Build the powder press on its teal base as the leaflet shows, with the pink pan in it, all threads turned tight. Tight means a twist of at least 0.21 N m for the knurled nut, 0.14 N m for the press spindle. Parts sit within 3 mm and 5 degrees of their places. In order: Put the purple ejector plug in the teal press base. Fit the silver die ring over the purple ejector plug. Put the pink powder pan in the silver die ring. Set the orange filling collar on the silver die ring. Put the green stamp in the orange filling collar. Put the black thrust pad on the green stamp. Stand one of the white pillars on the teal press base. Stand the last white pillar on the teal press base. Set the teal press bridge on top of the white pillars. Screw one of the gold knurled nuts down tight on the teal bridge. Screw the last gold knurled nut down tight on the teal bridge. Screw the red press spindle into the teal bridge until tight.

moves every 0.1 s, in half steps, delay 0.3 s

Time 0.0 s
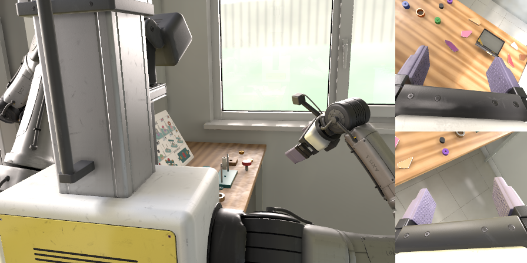C514 R565572483462559571561457567094e609605401 L405565501581557514517500401094e424500449

hold
B500500494
B500500479
B500500462
B500500452
B500500456
B500500472
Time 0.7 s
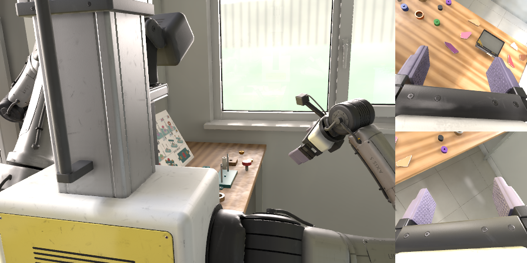C514 R568572479465559573563457565094e609605398 L409565503581557511513500401094e425500450

hold
hold
hold
hold
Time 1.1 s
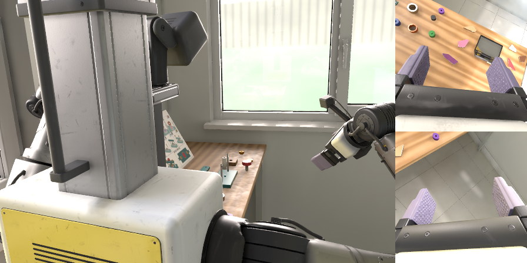C514 R579572467473559576570457558094e611605381 L423566508582557502503500400094e434500454

hold
hold
hold
L500498500
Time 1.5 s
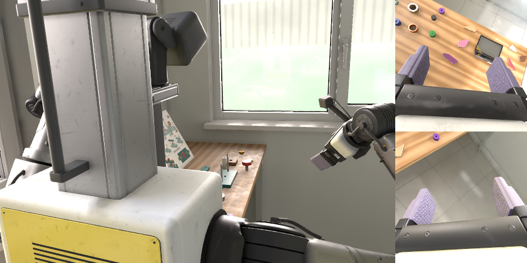C514 R578572468472559576569457558094e611605381 L422565507582557503503500400094e434500454

L500494500
R500502500e499496494 L500490500e500490500
Re498494489 L500488500e500484502
Re499490487 L500484500e500480502
Re499490487 L500482500e500480500
